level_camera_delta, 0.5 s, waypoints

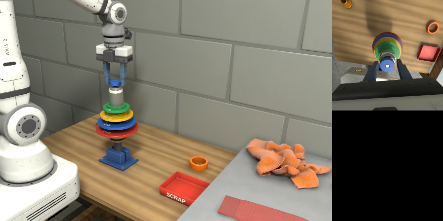R -164 333 1046, 0 100 0, 95 0 -33, 46. Camera 643, 1 38 92, 100 -2 0

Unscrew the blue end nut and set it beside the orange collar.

R500500500500499500454
